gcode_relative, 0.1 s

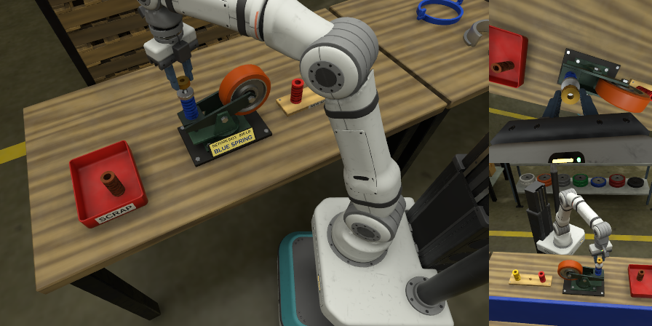R 520 -273 250, 0 0 -100, -66 -75 0, 35. Base. Camera 320 321 741, 6 -57 -82, -100 -3 -6

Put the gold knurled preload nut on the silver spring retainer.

G91 G1 X0.1 Y0.2 Z-3.9 A0.0 B0.0 C0.0 S26.0
